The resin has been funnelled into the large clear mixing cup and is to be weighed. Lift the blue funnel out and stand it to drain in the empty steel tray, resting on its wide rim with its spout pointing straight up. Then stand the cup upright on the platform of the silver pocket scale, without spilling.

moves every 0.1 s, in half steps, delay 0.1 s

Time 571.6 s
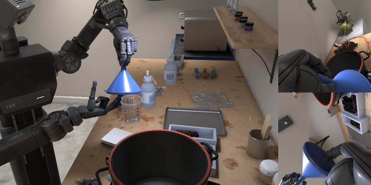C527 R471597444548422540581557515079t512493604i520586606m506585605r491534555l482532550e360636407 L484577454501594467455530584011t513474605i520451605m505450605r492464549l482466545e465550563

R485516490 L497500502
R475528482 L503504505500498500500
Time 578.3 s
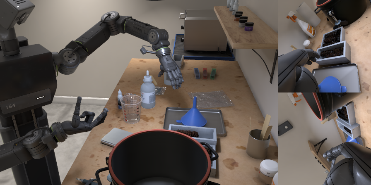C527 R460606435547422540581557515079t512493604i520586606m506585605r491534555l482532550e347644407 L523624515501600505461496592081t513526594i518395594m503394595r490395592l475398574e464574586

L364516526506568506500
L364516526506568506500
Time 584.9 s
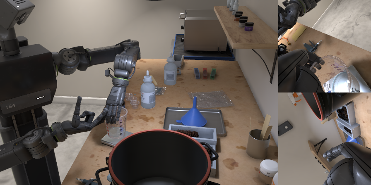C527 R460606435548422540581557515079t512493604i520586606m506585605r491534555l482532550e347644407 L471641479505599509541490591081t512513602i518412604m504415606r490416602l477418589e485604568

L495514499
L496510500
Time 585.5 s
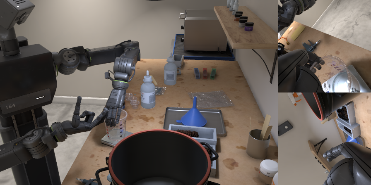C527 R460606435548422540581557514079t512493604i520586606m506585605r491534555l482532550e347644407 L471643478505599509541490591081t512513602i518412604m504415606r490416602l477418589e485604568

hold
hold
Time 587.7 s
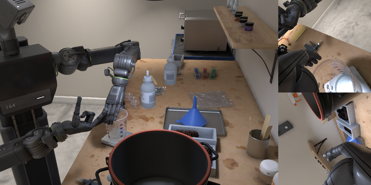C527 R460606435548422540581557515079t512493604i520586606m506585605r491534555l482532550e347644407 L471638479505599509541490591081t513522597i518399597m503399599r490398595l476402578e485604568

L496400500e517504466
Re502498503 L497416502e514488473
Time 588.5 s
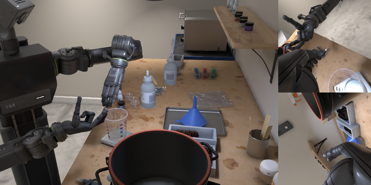C527 R460606435548422540581557515079t512493604i520586606m506585605r491534555l482532550e347643407 L471621479505599509541490591081t513522597i518399597m503399599r490398595l476402578e487602563

hold
hold
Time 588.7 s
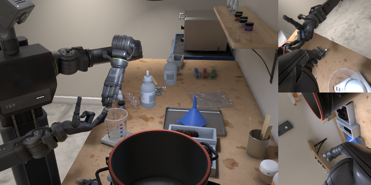C527 R460606435548422540581557515079t512493604i520586606m506585605r491534555l482532550e347643407 L471621479505599509541490591081t513522597i518399597m503399599r490398595l476402578e487602563

hold
hold
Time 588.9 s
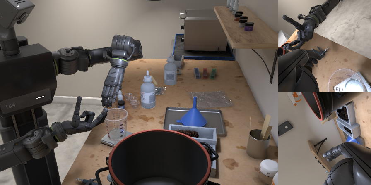C527 R460606435548422540581557515079t512493604i520586606m506585605r491534555l482532550e347643407 L471621479505599509541490591081t513522597i518399597m503399599r490398595l476402578e487602563

hold
hold
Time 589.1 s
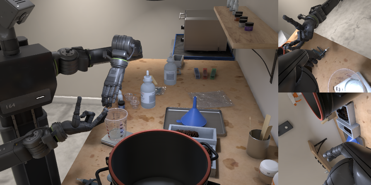C527 R460606435548422540581557515079t512493604i520586606m506585605r491534555l482532550e347643407 L471621479505599509541490591081t513522597i518399597m503399599r490398595l476402578e487602563

hold
hold
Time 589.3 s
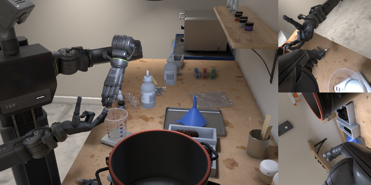C527 R460606435548422540581557515079t512493604i520586606m506585605r491534555l482532550e347643407 L471621479505599509541490591081t513522597i518399597m503399599r490398595l476402578e487602563

done
